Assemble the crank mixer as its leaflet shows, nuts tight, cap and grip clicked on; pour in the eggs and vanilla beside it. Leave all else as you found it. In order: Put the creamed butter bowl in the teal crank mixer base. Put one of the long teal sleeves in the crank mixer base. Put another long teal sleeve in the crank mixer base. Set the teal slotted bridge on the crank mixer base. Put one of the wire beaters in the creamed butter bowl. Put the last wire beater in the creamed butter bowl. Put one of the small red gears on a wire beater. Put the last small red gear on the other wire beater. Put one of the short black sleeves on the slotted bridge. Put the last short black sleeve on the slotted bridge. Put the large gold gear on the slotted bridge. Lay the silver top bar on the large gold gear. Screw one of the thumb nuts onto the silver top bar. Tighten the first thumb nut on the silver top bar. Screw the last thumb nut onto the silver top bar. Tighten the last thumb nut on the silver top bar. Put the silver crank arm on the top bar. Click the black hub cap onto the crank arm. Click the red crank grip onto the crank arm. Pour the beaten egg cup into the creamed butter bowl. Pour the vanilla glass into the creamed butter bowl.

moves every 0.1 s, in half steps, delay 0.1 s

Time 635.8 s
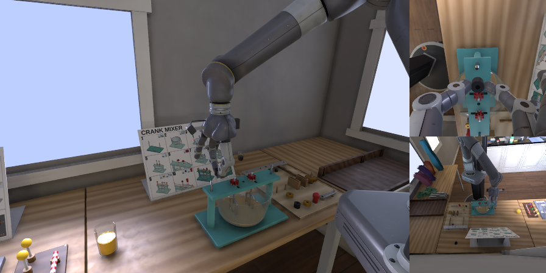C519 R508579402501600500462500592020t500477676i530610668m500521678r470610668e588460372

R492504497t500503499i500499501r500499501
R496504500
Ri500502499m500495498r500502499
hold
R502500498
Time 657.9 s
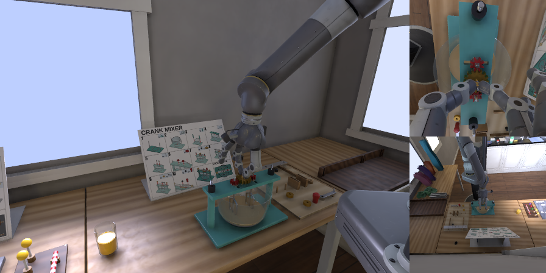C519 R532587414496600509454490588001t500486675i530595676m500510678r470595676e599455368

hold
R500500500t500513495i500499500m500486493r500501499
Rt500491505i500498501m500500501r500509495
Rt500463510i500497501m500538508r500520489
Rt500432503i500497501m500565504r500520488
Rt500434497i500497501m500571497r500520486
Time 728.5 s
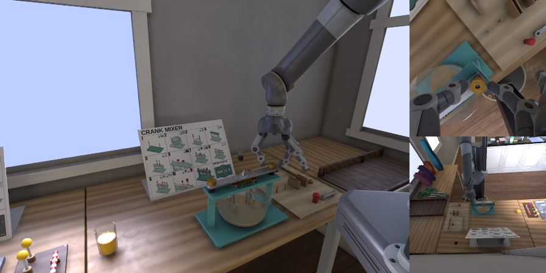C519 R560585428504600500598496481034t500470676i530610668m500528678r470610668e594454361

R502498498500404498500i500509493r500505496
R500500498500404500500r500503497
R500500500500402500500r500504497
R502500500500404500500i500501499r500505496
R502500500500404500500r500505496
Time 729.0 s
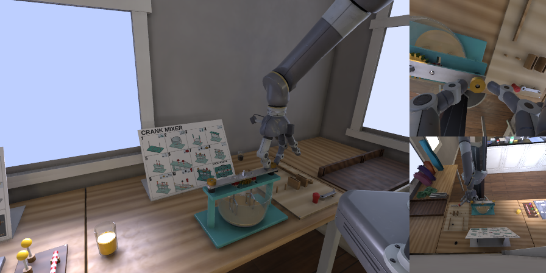C519 R560585428503600504565494576035t500470676i530624657m500528678r470618663e599453361

R502500500500404500500r500505496
R500498500500408500500r500503497
R500498500500410500500
R502500500500410500500
R502502500500412500500
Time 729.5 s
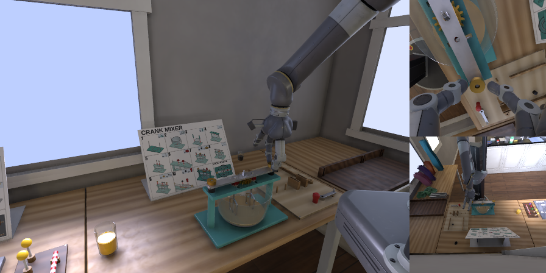C519 R560585428499600506488494599035t500470676i530625657m500528678r470624658e602452361

R500500502500414500500
R500500500498412500500
R500500500498412500500
R500500502500412500500
R500500500500410500500
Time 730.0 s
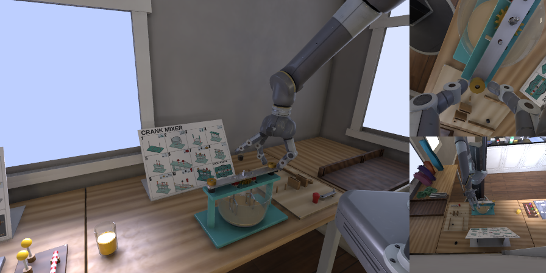C519 R560585428495600503416495555035t500470676i530625657m500528678r470625657e606453363

R500500500500408500500e505504510
R502500500500408500500
R500500500500408500500
R500500502500404500500
R500500500500404500500
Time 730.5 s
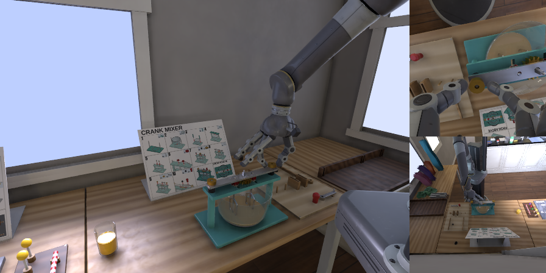C519 R560585428495600498405495468035t500470676i530625657m500528678r470625657e608454367

R500500500500404500500
R500500500500402500500
R500500500500404500500
R500500500500404500500
R500500500500402500500
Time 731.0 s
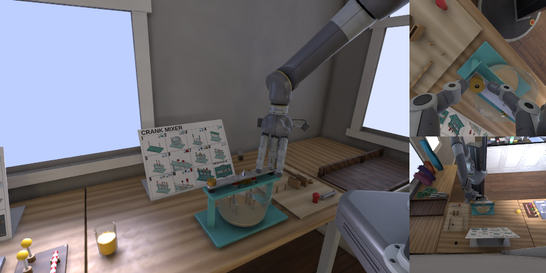C519 R560585428498600495471495404035t500470676i530625657m500528678r470625657e611455371

R500500500500414500500
R500500500500450500500
hold
hold
Rt500502500m500499500
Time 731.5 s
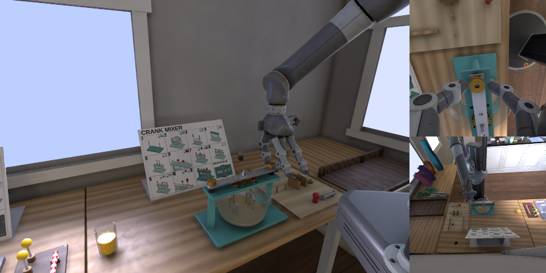C519 R560585428502600495531495405035t500470676i530625657m500528678r470625657e613456374

Rt500506500m500495500
R500500500500504500500
R500500500500508500500t500506500m500495500
R502500500500518500500t500500499m500495500
R502500498500552500500t500503499m500497499
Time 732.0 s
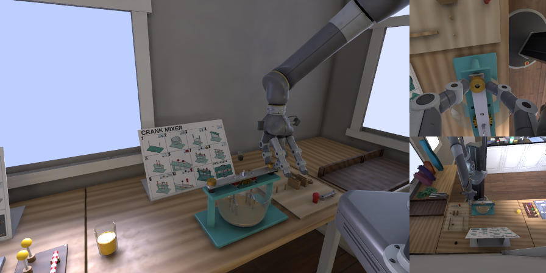C519 R560585428501600495528495404026t500474676i530625657m500524678r470625657e613456374

R500500498500584500500t500507498i500496504m500492497r500496503
R500500500500596500500t500511496i500493506m500488495r500493506
R502500500500600500500t500512496i500493506m500486495r500492506
R502498500500598500500i500492506r500492506
R500498498500598500500i500492506r500492506
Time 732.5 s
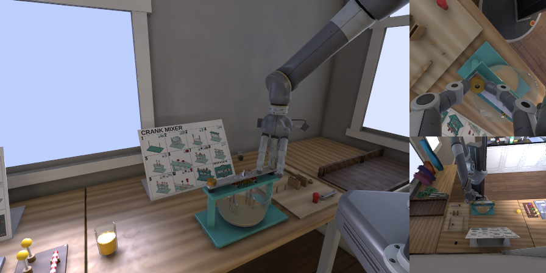C519 R560585428497600495446495416023t500475676i530618662m500522678r470617663e610455370

R500498498500600500500i500492506r500492505
R500498498500600500500t500510497i500492505r500492505
R500498498500596500500i500492505r500492505
R500498498500594500500i500493504r500492505
R500498498500592500500i500492504r500492504
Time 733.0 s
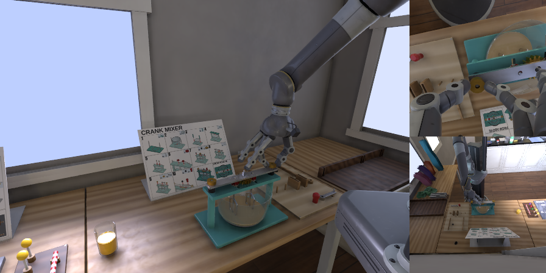C519 R560585428495600499401495487023t500475676i530607670m500522678r470607670e608453366

R500498498500590500500r500491504
R500498498500588500500i500494503r500493503
R500498498500590500500i500494503
R500498500500590500500
R498498500500590500500
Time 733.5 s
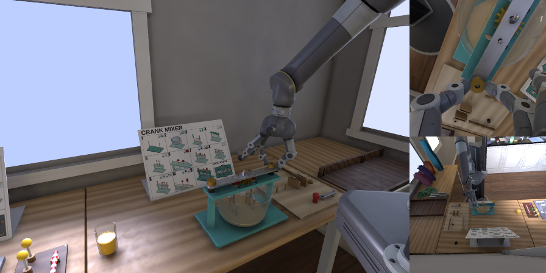C519 R560585428496600504434495575023t500475676i530596676m500522678r470595676e604453362

R498498500500590500500
R500498500502590500500
R500498500502590500500
R500498500500590500500
R500498500500594500500
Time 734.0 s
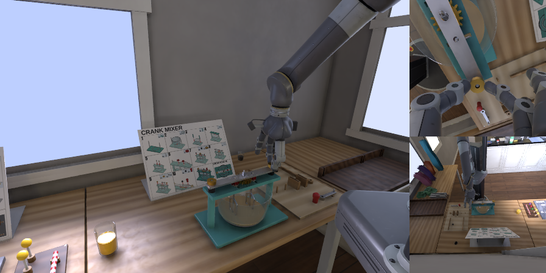C519 R560585428500600506507494600023t500475676i530595677m500522678r470595676e601453361

R498498500500596500500
R500498500500598500500
R500498500500598500500
R500498500500598500500
R500498500500598500500
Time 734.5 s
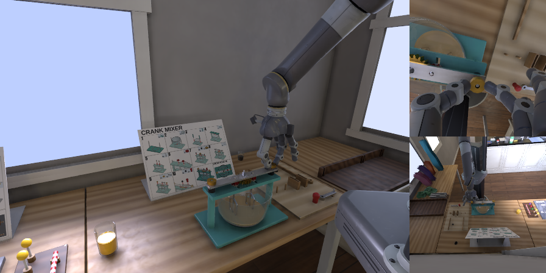C519 R560585428504600503585495553023t500475676i530595677m500522678r470595676e597453361

R500498500500598500500e480504496
R500498500500598500500
R500498500500600500500
R502498500500600500500
R500498500500598500500
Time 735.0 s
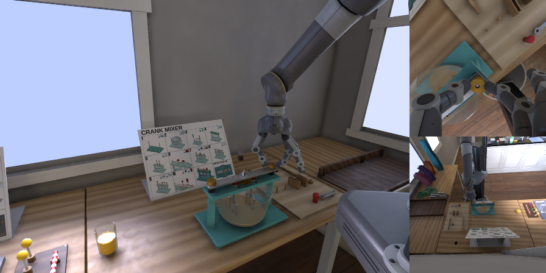C519 R560585428505600498591495459023t500475676i530595677m500522678r470595676e592455361

R500498500500598500500
R502498500500592500500
R502498498500556498500
hold
R500498498500502500500
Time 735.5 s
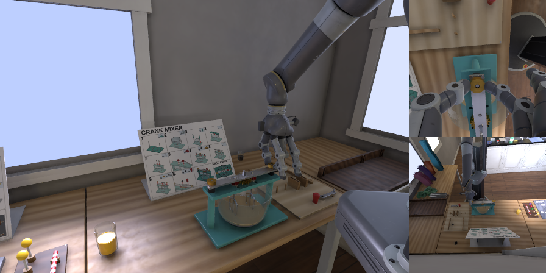C519 R560585428502600495532494406023t500475676i530595677m500522678r470595676e589455360

hold
Rt500509497m500489496
R500498500500498500500t500505499m500493498
Rt500502499m500498499
R502498498500494500500t500499500m500501500
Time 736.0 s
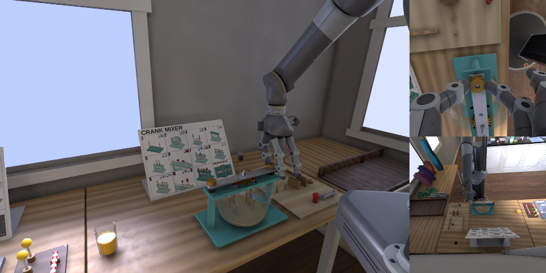C519 R560585428502600495532494405024t500475676i530595677m500522678r470595676e589455360

R502498498500482500500t500498500m500502500
R500498500500464500500t500497500m500503500
R500500500500438500500t500496500m500504500
R500500500500414500500t500497500i500504498r500504498
R502500500500404500500i500516491m500502500r500516491
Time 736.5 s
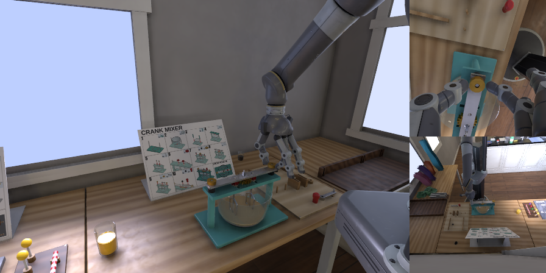C519 R560585428504600496572494431033t500470676i530595676m500526678r470595675e591455360

R502500500500402500500i500519489r500520489
R500500500500402500500i500519488m500501500r500516490
R500500500500404500500i500514490r500514490
R500500500500404500500i500510492
R500500500500404500500i500507494r500507495
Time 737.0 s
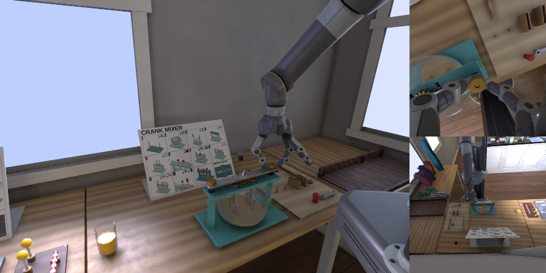C519 R560585428506600501599494510035t500469676i530619662m500528678r470619662e594454361

R500500500500402500500r500504497
R500500500500402500500
R502500500500404500500r500501499
R502500500498404500500
R502498500498406500500t500500499
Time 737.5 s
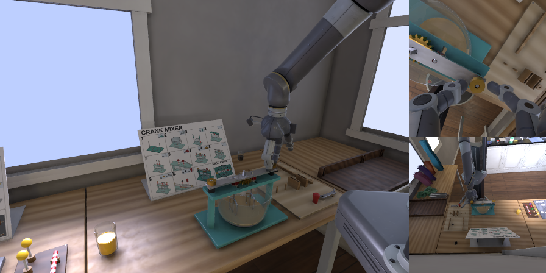C519 R560585428503600505549494587035t500470676i530624657m500528678r470624657e598453360

R500498500500408500500
R500500500500408500500
R500500500500410500500
R502500500500412500500
R502500500500412500500
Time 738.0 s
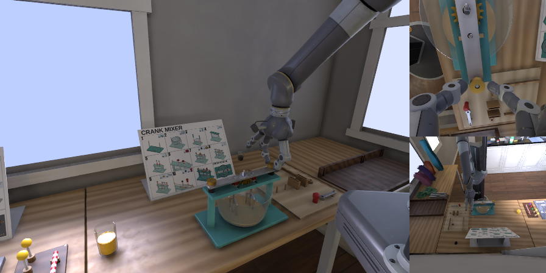C519 R560585428498600505462494592035t500470675i530624657m500528678r470625657e602453361

R500500500498412500500
R500500500498412500500
R500500502500412500500
R500500500500410500500
R500500500500408500500
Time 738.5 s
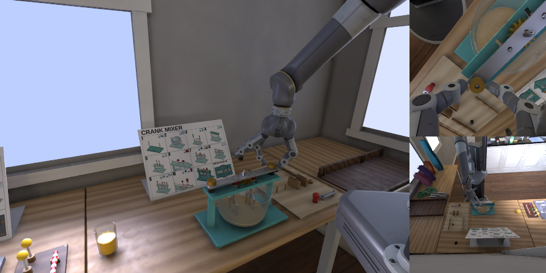C519 R560585428495600502405495530035t500470675i530624657m500528678r470625657e606453364

R502500502500408500500
R502500500498408500500
R500500500498406500500
R500500500500404500500
R500500500500404500500
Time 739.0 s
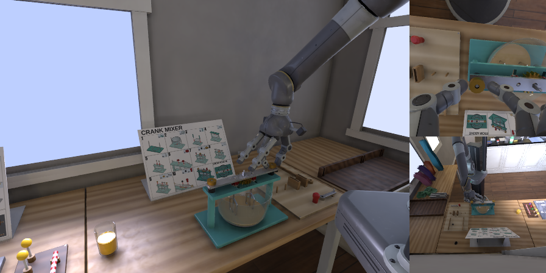C519 R560585428496600497418495443035t500470675i530624657m500528678r470625657e609454368

R500500500500404500500
R500500502500402500500
R500500500500402500500
R500500500500404500500
R500500500500414500500
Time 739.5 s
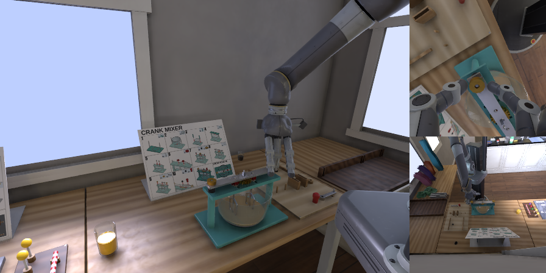C519 R560585428500600495500495400035t500470675i530624657m500528678r470625657e612456373

R500500500500448500500
hold
hold
Rm500499500
R500500500500502500500t500504501m500495500
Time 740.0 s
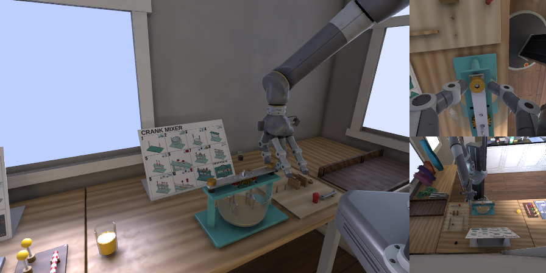C519 R560585428502600495531495405035t500470675i530624657m500528678r470625657e613457374

R500500500500504500500
R500500500500510500500t500504500m500495500
R500500500500520500500t500505500m500495500
R500500500500550500500t500501500m500499500
R500500500500582500500t500505498i500498502m500492497r500498502
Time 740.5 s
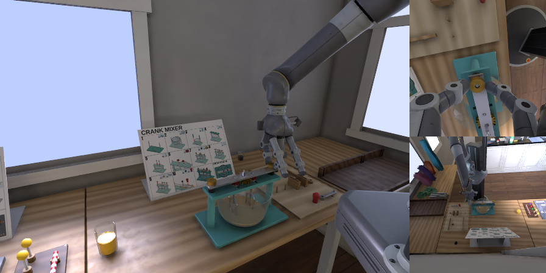C519 R560585428501600495517495402026t500473676i530624657m500523679r470625657e613457374

R502500498500596500500t500510496i500493506m500484494r500493506
R502500498500600500500t500514495m500479492r500493506
R500498500500600500500i500492506r500492506
R500498500500600500500i500492506r500492506
R502498500500598500500t500514495i500492506r500492506
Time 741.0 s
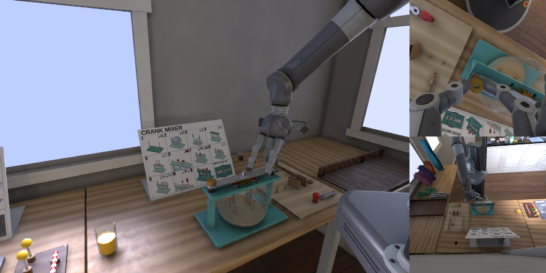C519 R560586428496600496424495435023t500475676i530615665m500521678r470615665e610455369

R502498500500598500500i500492505r500492505
R500498500500596500500i500492505r500492505
R500498498500594500500i500492505r500492505
R500498498500592500500i500492505r500492505
R500498498500590500500
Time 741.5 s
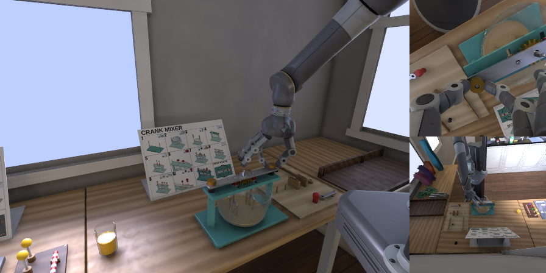C519 R560586428495600500401495514023t500475675i530604672m500521678r470604672e607453366

R500498500500590500500
R500498500500590500500
R500498498502590500500
R500498498502590500500
R500498500500590500500
